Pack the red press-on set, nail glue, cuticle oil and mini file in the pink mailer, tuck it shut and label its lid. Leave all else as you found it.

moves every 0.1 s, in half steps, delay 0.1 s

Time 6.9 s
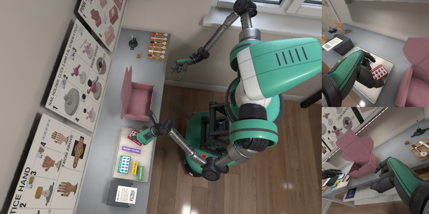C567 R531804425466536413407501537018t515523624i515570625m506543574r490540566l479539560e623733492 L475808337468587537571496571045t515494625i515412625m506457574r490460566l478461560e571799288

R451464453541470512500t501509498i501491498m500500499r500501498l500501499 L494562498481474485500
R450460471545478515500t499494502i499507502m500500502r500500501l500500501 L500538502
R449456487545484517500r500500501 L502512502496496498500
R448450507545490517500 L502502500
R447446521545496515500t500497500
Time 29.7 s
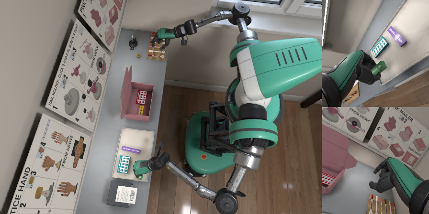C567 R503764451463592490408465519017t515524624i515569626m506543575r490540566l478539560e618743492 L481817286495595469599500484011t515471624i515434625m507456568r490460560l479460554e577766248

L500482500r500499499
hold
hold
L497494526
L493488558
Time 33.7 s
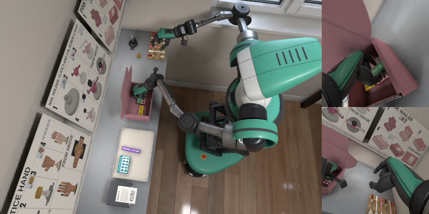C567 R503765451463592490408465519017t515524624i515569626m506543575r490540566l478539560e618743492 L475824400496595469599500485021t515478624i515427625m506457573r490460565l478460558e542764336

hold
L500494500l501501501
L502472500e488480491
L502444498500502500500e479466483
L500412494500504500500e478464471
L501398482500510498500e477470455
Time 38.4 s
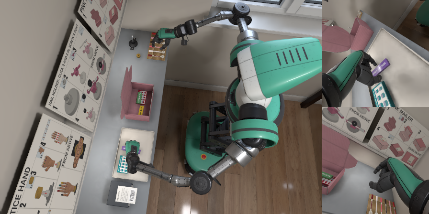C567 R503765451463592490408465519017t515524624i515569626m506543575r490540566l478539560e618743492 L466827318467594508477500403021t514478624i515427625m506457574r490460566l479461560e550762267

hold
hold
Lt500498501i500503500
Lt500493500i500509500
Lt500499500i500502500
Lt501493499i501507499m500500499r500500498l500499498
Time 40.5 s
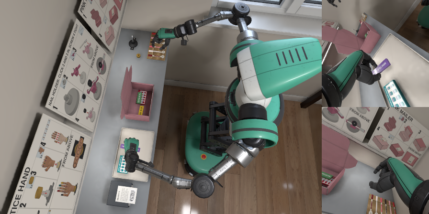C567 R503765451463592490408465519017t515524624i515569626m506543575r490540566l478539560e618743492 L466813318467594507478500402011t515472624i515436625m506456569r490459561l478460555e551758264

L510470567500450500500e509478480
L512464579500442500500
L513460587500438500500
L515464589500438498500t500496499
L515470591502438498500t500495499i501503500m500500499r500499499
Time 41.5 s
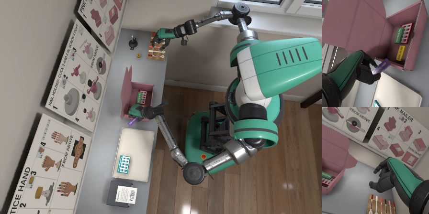C567 R503765451463592490408465519017t515524624i515569626m506543575r490540566l478539560e618743492 L474801360478594476574500433010t514471624i515436625m506456566r490458559l478460554e541753276

L519502591498436500500t501492498e463508628
L519508589498438500500e474504635
L516528575498446498500
L513554557498458498500
L508576531498476500500t500494499i501506499
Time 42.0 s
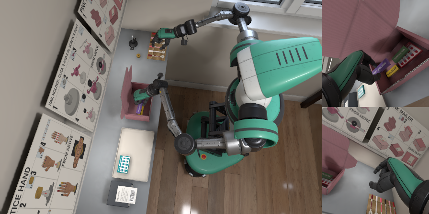C567 R503765451463592490408465519017t515524624i515569626m506543575r490540566l478539560e618743492 L479805381493594468598500479010t514471624i515437625m506456565r490458558l478459553e534756308

L503584510t500493499
L500578500i501507498
L502562500t501494499i501506499
L502534500500500500500t500498499i500502499
Lt500501500i500499500
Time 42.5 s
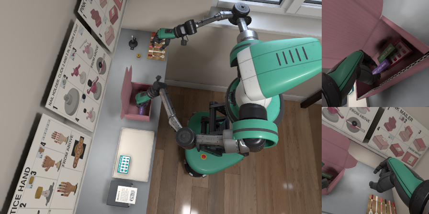C567 R503765451463592490408465519017t515524624i515569626m506543575r490540566l478539560e618743492 L480823384495594467599500486010t514471624i515436626m506456565r490458558l478459553e538765317

L500500500t500501500i500498500
Lt500502500i500498500
Lt500503500i500497500
Lt501505500i500494500m500500502r500500501l500500501
Li500495500r500501504
Lt501502500m500500506l501503503
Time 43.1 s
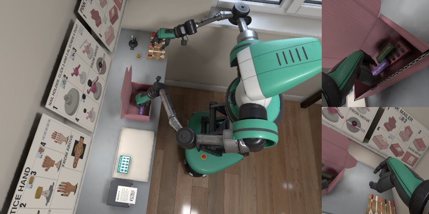C567 R503765451463592490408465519017t515524624i515569626m506543575r490540566l478539560e618743492 L480824384496594467599500486018t514476624i515431626m506456566r490458559l478459553e538765318

Lm500500506r500500504l501502504
Lm500500506r500499503l500501502
Lm500500502r500500502l500500502
Lm500500502r500500502l500500502
hold
Lr500501502l500500502
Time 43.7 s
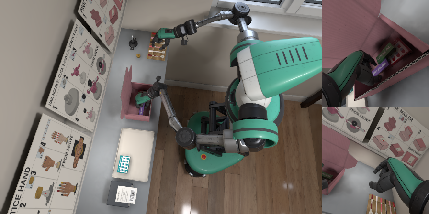C567 R503765451463592490408465519017t515524624i515569626m506543575r490540566l478539560e618743492 L480824384495594467599500486020t515477624i515429626m507456573r490459565l478461558e538765318

R500498498t500503500i500496500 L500494500502500500500
R493490484t500505499i500495499m500500499 L498472500508500500500e491486483
R486480465502500502500t501514497i502485496m500500497r500500498l501500498 L498444498514500499500
R477470447504500502500t500501500i500497499m500501500r500500501l501500500 L498420494522500497500
R472462434506500502500t501507499i501492498m500500499r500500499l500500499 L497408488532500496500
R468458426506500500500t500495502i499507502m500500502r500500501l500500501 L495428474544500492500
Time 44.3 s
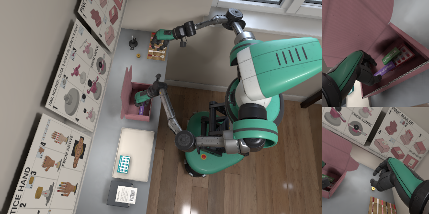C567 R500761445462592491409464519002t516533623i516558623m506543573r490540565l479539559e609754489 L480814384496597476599501486020t515477624i515429626m507456574r490460566l478461559e536762311

R466460424506500500500t500497501m500500501 L494458460554500493500e518510397
R464464424506500502500 L495482452559498491500
R460468426508500502500 L495494450561498491500
R454476427508500502500 L495502452562500494500
R448482429506500502500 L493504452562500493500
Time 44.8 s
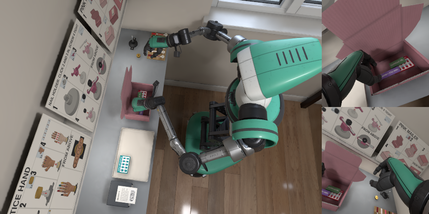C567 R491751426461592496409462516010t515529624i516565625m506544574r490540566l479539559e582762477 L479803377504597523599500486020t515477624i515429626m507456574r490460566l478461559e541765286

R444490433506500504500 L495506452560500493500
R441496437506500504500 L495508454560500493500e554516435
R437502438506500504500 L494512458554498493500
R435508442506500502500e453486443 L494516464544498494500
R433512444506500502500e459484446 L497522478530498498500
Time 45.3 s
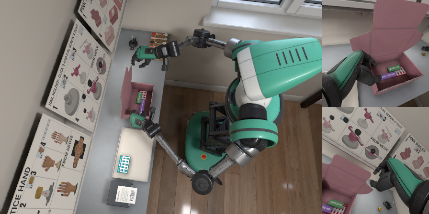C567 R475749408460592501409460514010t515529624i516565625m506544574r490540566l479539559e564760461 L477804367510572569599500486020t515477624i515429626m507456574r490460566l478461559e555771267

R437512450504502504500 L499524490514498499500
R448512459504500504500 L500526498
R464508470 L500524500
R481504487 L502516502
hold
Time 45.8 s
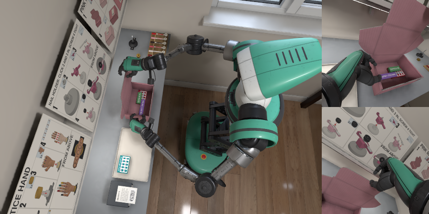C567 R461752396459591506410458512010t515529624i516565625m506544574r490540566l479539559e555757448 L477809364510561578599500487020t516477624i516429625m507456574r490460566l478461559e559774266

Li499500500
hold
hold
Lt498500500
R500508500t500501500i500498500 L502508500
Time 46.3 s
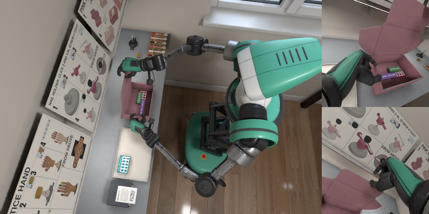C567 R460752396458591505410458512010t515529624i516565625m506544574r490540566l479539559e555757447 L477809364510561578599501487019t516477624i516429625m507456574r490460566l478461559e559774266

R502524502t500506499i500495499m500500499r500500499 L502512500i499501500
R502536502t500502500i500499500m500500499r500501500 L502514500
R500534502t500504499i500497499 L502514500498502498500i498501500
R498530500t500509497i501491497m500500498r500500498l500500498 Lt497500500
R498528500t499500500i499500500m500500501r500499500l500499500 Li498500500
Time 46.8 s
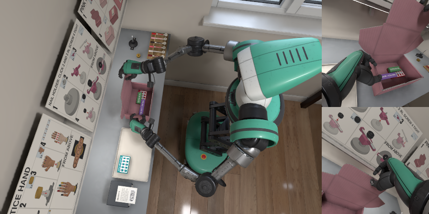C567 R460758396458591505410457512004t515533624i516561625m506544574r490541566l479539559e556760448 L477809364510561579599501487020t516478625i515429625m507456574r490460566l478461559e559774266

R500524500t500503500i500497500m500500499r500500499l500500499
Rt500495502i499505502m500500502r500500501l500500501
R498502500t500501501i500499501m500500501
Rt500502501i500498501r500500501 Lt496499499
Rt500504500
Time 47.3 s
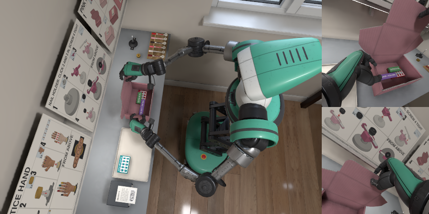C567 R460762396458591505410458513001t515535624i516560625m506543574r490540566l478539559e557762449 L477809364510561579599501487020t516478625i515429625m507456574r490460566l478461559e559774266

Rt500504500i501495500
Rt500504500i501495500
Rt500504500i501495500
Rt500504499i500495498
Rt501511496i502488495m500500497r500500498l501500498
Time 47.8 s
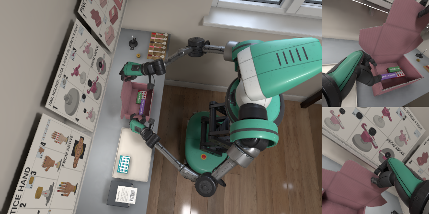C567 R460762396458591505410458513000t515538625i516555627m506544574r490540566l478539559e557762448 L477809364510561579599502487020t516478624i515429625m507456574r490460566l478461559e559774266

Rt502519492i503482491r500500497
Rt502519492i503482492m500500497l501501497 Li498499500
Rt502520492i503481492m500500497r500500497 Lt495499500
Rt502518493m500500497r500500497l501500498
Rt500518492m500500497r500500497l500500498
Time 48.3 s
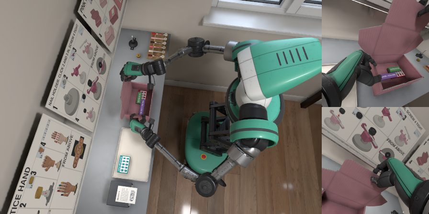C567 R460762396458591505410458513000t517540624i521553626m506544570r490540562l479540556e557762448 L477809364510561579599502487020t515477624i515429625m507456574r490460566l478461559e559774266

Rm500500497r500500497l500500498
R504502498501500510500
R516506497504500528500i500481491m500500497r500501497l500501498
R526508497506500540500e534534536
R530510496506500544500t501519492m500500497l500501498e538534534 Li499499500
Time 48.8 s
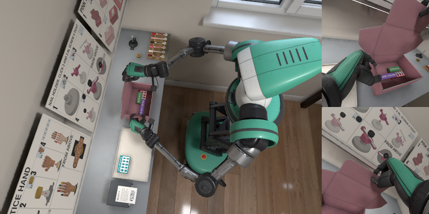C567 R462762396447584507416446512000t516540624i518553625m506544566r490540558l479541553e559765450 L477809364510561579599501487019t515477625i515429625m507456574r490460566l478461559e559774266

R528514496506500544500e538536528
R526518495506500544500t503519492i503482492m500501498r499501499l500501499
R524522497506500544500 Lt495499499
R520528497506500542500 Li499500500
R516534495506500540500i500479491r500502499
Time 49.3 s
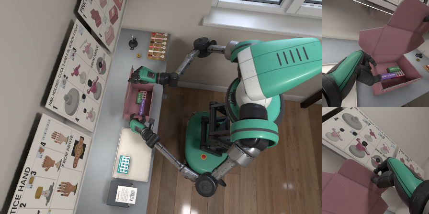C567 R469764396418557511444418509000t517541623i520554626m506545563r490542556l478542551e569774457 L477809364510561579599501487019t515477624i515429625m507456574r490460566l478461559e559774266

R514540495506500536500e526530501
R510546497506500534500e522524499
R506550498506500532500e516522493 Lt495500500
R502548498504500528500t503515494
R500548498503500522500 Li499501500
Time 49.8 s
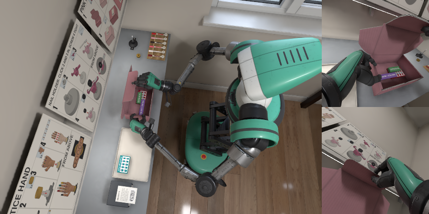C567 R473771395405527513473404504000t516543623i518555626m506545563r490543556l478542551e576781457 L477809364510561579599501487019t515477624i515429625m507456574r490460566l478461559e559774266

R496544500503500518500
R494544500503500516500
R490542499503500514500
R488540499503500512500
R492526500t501509497i500489496
